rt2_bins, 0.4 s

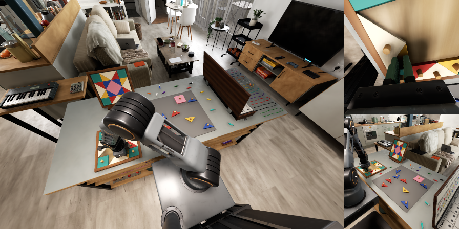R 321 340 33, 1 1 -100, 100 -6 1, 12. Base. Camera 9 142 736, 55 -20 -81, -34 -94 0

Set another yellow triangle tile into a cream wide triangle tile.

0 128 128 128 128 127 128 183 128 128 128
